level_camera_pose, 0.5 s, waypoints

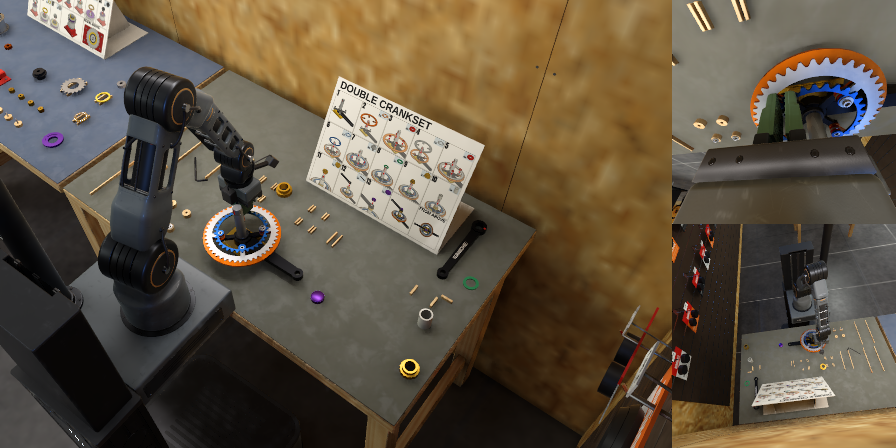R -233 1197 1028, 0 100 0, 79 0 -61, 8. Base. Camera 1273, 0 78 63, 100 0 0
R442799507500600500579500439008 B500500500

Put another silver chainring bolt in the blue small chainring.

R442799507500600500568500427023
